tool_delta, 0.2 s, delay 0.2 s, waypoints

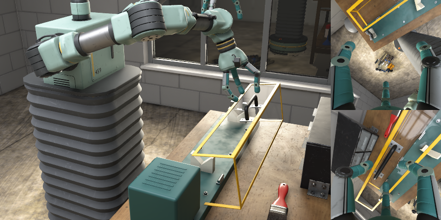R 246 465 1165, 37 91 -18, -82 41 40, 67, tips 0 -42 147, 35 20 146, -36 21 146. L 185 268 1422, 0 100 0, -44 0 -90, 142, tips 0 82 147, 71 -41 147, -71 -41 147. Camera 1650, -1 41 91, 100 2 0

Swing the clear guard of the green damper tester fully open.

R540549412500500500501t500500500i501500500m500500500 L500501500500500500500
